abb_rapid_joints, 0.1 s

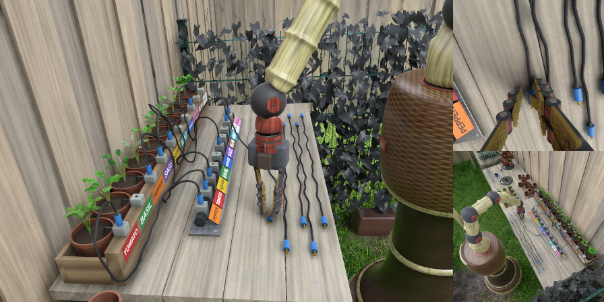R joints -26 19 68 60 7 31 -58, 540 269 28, 1 8 -100, -98 22 1, 21. Torso joints 313. Base. Camera 524 1026 579, 13 -88 -45, -99 -11 -7
MoveAbsJ [-25.9,18.8,67.9,59.6,7.3,31.2,-57.5], vmax, fine, tool0;
g_MoveTo 20.7;
Set_torso [312.8];
Set_base [0.0,0.0,0.0];

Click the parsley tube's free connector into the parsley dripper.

MoveAbsJ [-26.0,19.4,68.1,59.4,6.8,30.4,-56.9], vmax, fine, tool0;
Set_base [0.1,0.0,0.0];
